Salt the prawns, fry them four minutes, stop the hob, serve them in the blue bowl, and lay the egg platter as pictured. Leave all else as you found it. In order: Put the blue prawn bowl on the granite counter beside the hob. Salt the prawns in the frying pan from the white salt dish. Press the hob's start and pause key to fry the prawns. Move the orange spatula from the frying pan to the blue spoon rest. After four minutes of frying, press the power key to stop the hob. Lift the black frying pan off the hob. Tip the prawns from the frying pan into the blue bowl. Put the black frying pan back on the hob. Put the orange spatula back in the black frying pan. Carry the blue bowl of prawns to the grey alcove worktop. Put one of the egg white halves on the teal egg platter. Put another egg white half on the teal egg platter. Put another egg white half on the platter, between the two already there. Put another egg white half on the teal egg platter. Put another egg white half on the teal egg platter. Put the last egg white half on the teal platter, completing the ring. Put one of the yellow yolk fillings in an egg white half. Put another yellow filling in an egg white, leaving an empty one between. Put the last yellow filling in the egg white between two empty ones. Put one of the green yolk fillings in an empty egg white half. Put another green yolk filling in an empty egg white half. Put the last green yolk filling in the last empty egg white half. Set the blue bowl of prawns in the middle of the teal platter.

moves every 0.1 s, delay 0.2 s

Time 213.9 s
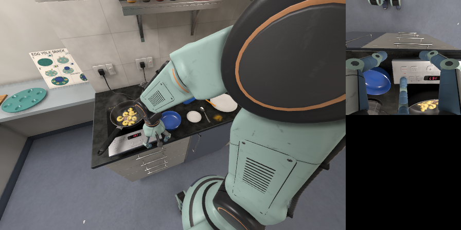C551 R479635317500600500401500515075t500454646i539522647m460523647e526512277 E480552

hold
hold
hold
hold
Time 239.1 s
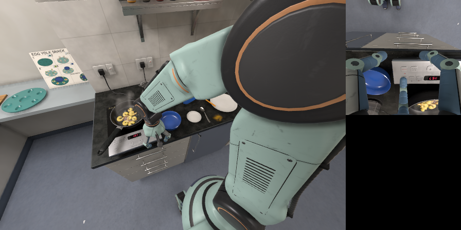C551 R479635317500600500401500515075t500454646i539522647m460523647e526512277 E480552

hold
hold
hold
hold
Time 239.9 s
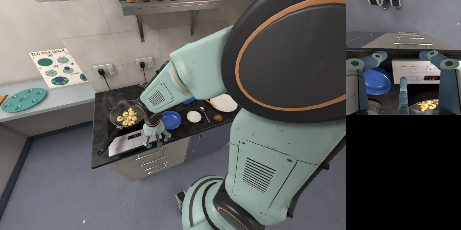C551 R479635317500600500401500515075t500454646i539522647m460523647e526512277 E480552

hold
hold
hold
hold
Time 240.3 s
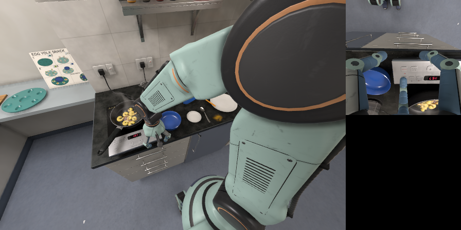C551 R479635317500600500401500515075t500454646i539522647m460523647e526512277 E480552

hold
hold
hold
hold
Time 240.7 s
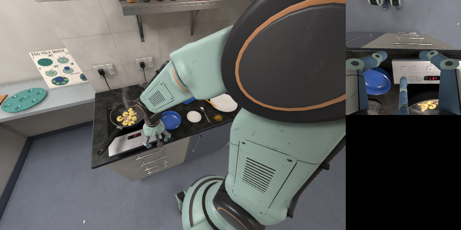C551 R479635317500600500401500515075t500454646i539522647m460523647e526512277 E480552

hold
hold
hold
hold
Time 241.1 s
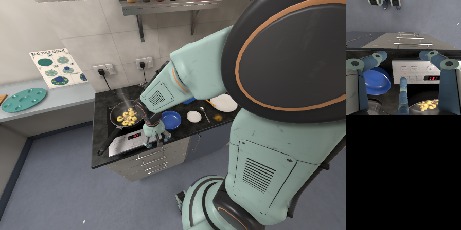C551 R479635317500600500401500515075t500454646i539522647m460523647e526512277 E480552

hold
hold
hold
hold
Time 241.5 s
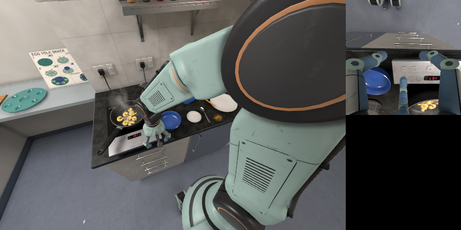C551 R479635317500600500401500515075t500454646i539522647m460523647e526512277 E480552

hold
hold
hold
hold
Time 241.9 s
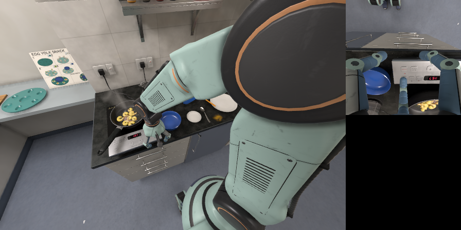C551 R479635317500600500401500515075t500454646i539522647m460523647e526512277 E480552

hold
hold
hold
hold
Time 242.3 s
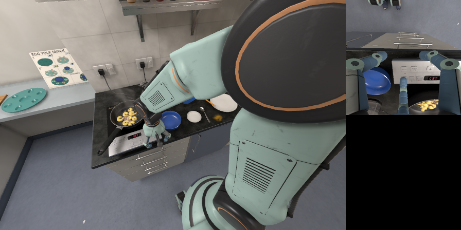C551 R479635317500600500401500515075t500454646i539522647m460523647e526512277 E480552

hold
hold
hold
hold
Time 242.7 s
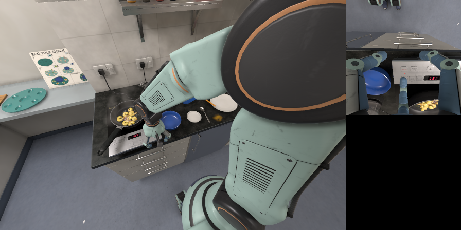C551 R479635317500600500401500515075t500454646i539522647m460523647e526512277 E480552

hold
hold
hold
hold
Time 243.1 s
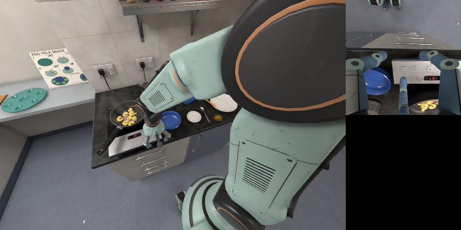C551 R479635317500600500401500515075t500454646i539522647m460523647e526512277 E480552

hold
hold
hold
hold
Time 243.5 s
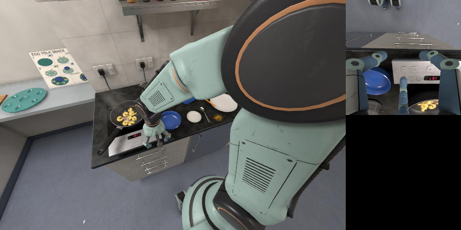C551 R479635317500600500401500515075t500454646i539522647m460523647e526512277 E480552

hold
hold
hold
hold
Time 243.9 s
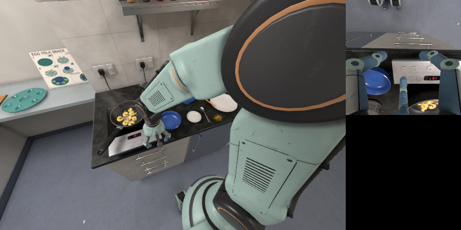C551 R479635317500600500401500515075t500454646i539522647m460523647e526512277 E480552

hold
hold
hold
hold
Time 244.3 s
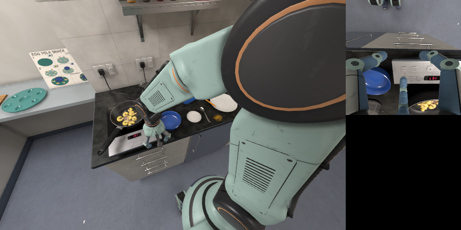C551 R479635317500600500401500515075t500454646i539522647m460523647e526512277 E480552

hold
hold
hold
hold
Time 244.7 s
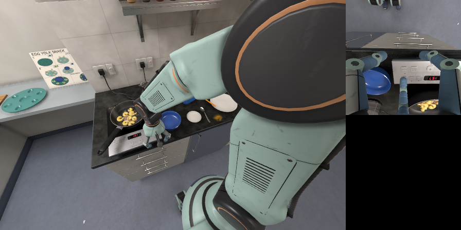C551 R479635317500600500401500515075t500454646i539522647m460523647e526512277 E480552

hold
hold
hold
hold
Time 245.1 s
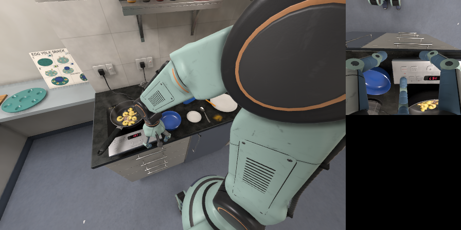C551 R479635317500600500401500515075t500454646i539522647m460523647e526512277 E480552

hold
hold
hold
hold
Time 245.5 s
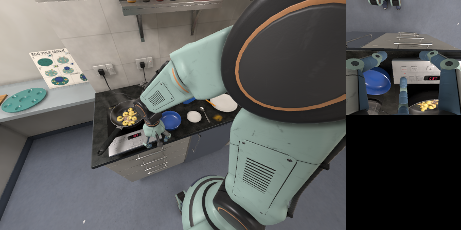C551 R479635317500600500401500515075t500454646i539522647m460523647e526512277 E480552

hold
hold
hold
hold
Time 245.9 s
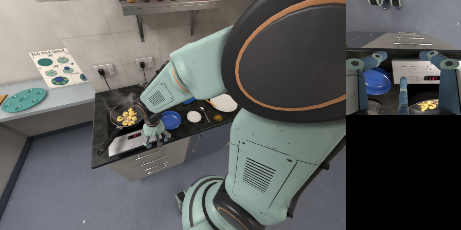C551 R479635317500600500401500515075t500454646i539522647m460523647e526512277 E480552

hold
hold
hold
hold
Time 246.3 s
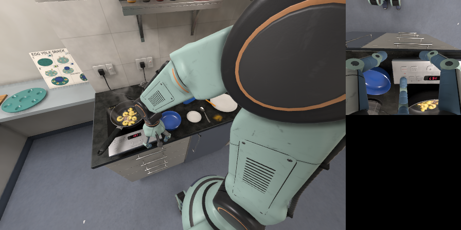C551 R479635317500600500401500515075t500454646i539522647m460523647e526512277 E480552

hold
hold
hold
hold
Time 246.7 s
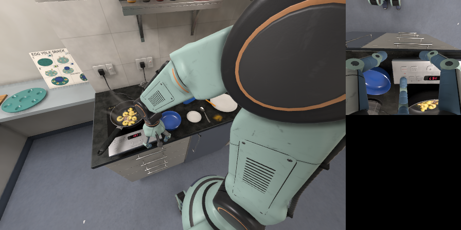C551 R479635317500600500401500515075t500454646i539522647m460523647e526512277 E480552

hold
hold
hold
hold
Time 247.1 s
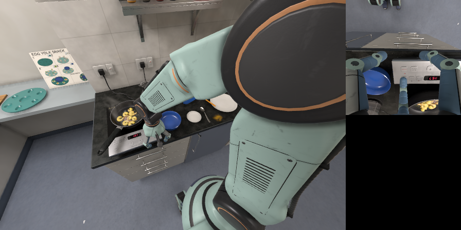C551 R479635317500600500401500515075t500454646i539522647m460523647e526512277 E480552

hold
hold
hold
hold
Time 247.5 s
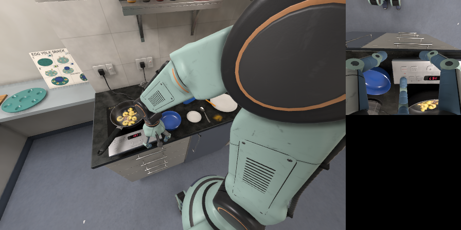C551 R479635317500600500401500515075t500454646i539522647m460523647e526512277 E480552

hold
hold
hold
hold
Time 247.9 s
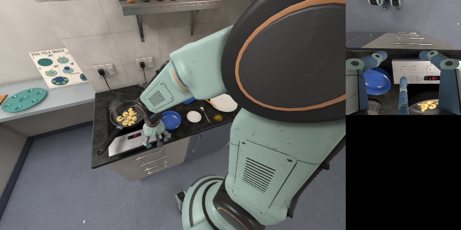C551 R479635317500600500401500515075t500454646i539522647m460523647e526512277 E480552

hold
hold
hold
hold
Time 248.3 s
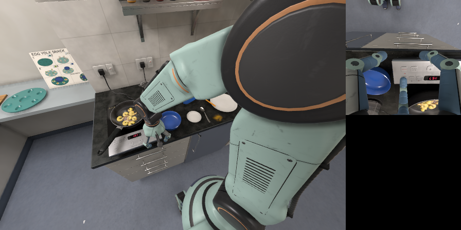C551 R479635317500600500401500515075t500454646i539522647m460523647e526512277 E480552

hold
hold
hold
hold
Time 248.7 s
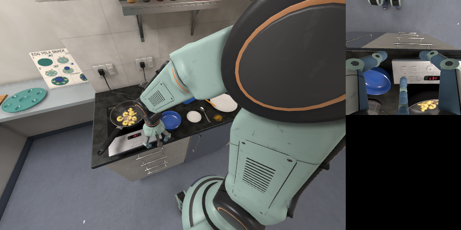C551 R479635317500600500401500515075t500454646i539522647m460523647e526512277 E480552

hold
hold
hold
hold
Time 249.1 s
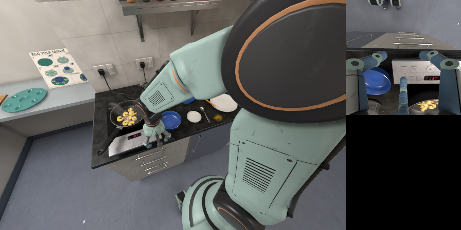C551 R479635317500600500401500515075t500454646i539522647m460523647e526512277 E480552

hold
hold
hold
hold
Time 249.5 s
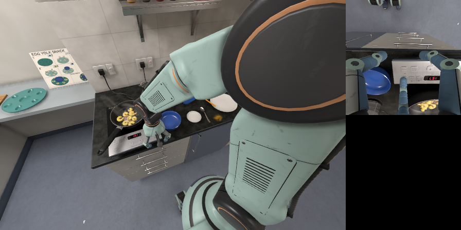C551 R479635317500600500401500515075t500454646i539522647m460523647e526512277 E480552

hold
hold
hold
hold
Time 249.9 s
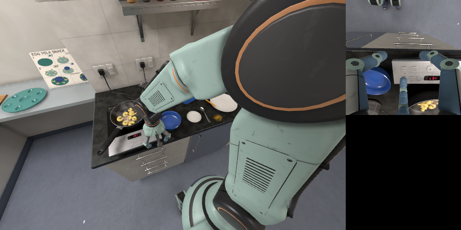C551 R479635317500600500401500515075t500454646i539522647m460523647e526512277 E480552

hold
hold
hold
hold
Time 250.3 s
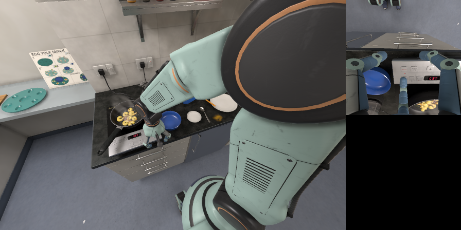C551 R479635317500600500401500515075t500454646i539522647m460523647e526512277 E480552

hold
hold
hold
hold
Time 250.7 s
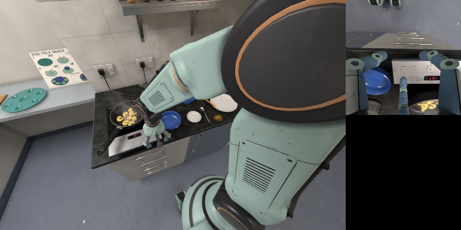C551 R479635317500600500401500515075t500454646i539522647m460523647e526512277 E480552

hold
hold
hold
hold
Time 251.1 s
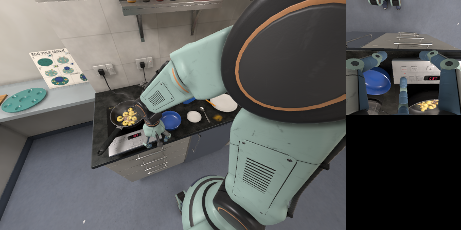C551 R479635317500600500401500515075t500454646i539522647m460523647e526512277 E480552

hold
hold
hold
hold
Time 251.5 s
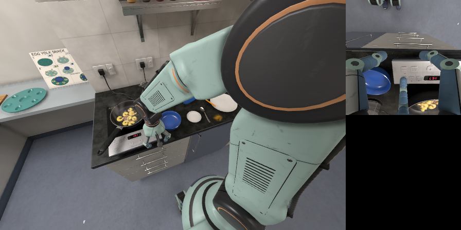C551 R479635317500600500401500515075t500454646i539522647m460523647e526512277 E480552

hold
hold
hold
hold
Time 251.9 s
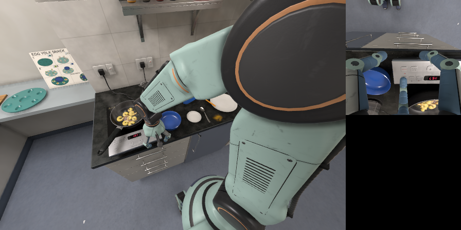C551 R479635317500600500401500515075t500454646i539522647m460523647e526512277 E480552

hold
hold
hold
hold
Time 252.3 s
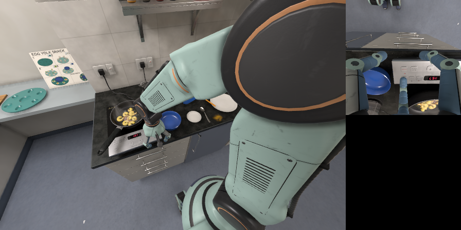C551 R479635317500600500401500515075t500454646i539522647m460523647e526512277 E480552

hold
hold
hold
hold
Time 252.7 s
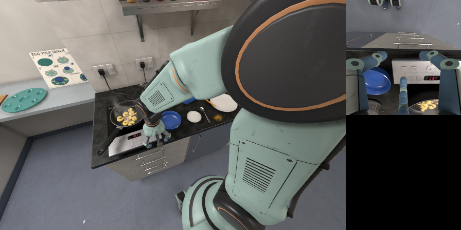C551 R479635317500600500401500515075t500454646i539522647m460523647e526512277 E480552

hold
hold
hold
hold
